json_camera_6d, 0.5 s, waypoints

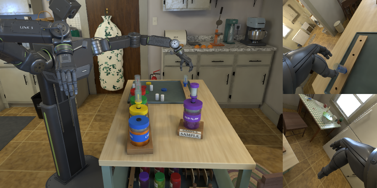R -241 -25 738, 3 92 39, 32 36 -87, 81, tips 13 -10 103, 18 89 104, 3 90 105, -11 90 102, -24 88 86. L 319 -173 1492, 2 92 39, -87 -18 46, 47, tips 13 -10 105, 20 -69 105, 5 -69 106, -8 -33 56, -18 -33 50. Base. Camera 1447, -2 -92 -39
{"right": {"position": [-0.241, -0.025, 0.738], "rotation": [0.945, -0.153, 0.288, 0.325, 0.365, -0.873], "gripper": 0.081, "thumb": [0.013, -0.010, 0.103], "index": [0.018, 0.089, 0.104], "middle": [0.003, 0.090, 0.105], "ring": [-0.011, 0.090, 0.102], "little": [-0.024, 0.088, 0.086]}, "left": {"position": [0.319, -0.173, 1.492], "rotation": [-0.491, 0.347, -0.799, -0.871, -0.176, 0.459], "gripper": 0.047, "thumb": [0.013, -0.010, 0.105], "index": [0.020, -0.069, 0.105], "middle": [0.005, -0.069, 0.106], "ring": [-0.008, -0.033, 0.056], "little": [-0.018, -0.033, 0.050]}, "base": [0.000, 0.000, 0.000]}

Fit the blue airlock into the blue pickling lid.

{"right": {"position": [-0.241, -0.025, 0.738], "rotation": [0.945, -0.153, 0.288, 0.325, 0.365, -0.873], "gripper": 0.081, "thumb": [0.013, -0.010, 0.103], "index": [0.018, 0.089, 0.104], "middle": [0.003, 0.090, 0.105], "ring": [-0.011, 0.090, 0.102], "little": [-0.024, 0.088, 0.086]}, "left": {"position": [0.326, -0.139, 1.514], "rotation": [-0.480, 0.359, -0.800, -0.877, -0.170, 0.450], "gripper": 0.047, "thumb": [0.013, -0.010, 0.105], "index": [0.020, -0.068, 0.105], "middle": [0.005, -0.067, 0.105], "ring": [-0.008, -0.033, 0.056], "little": [-0.018, -0.033, 0.049]}, "base": [0.000, 0.000, 0.000]}
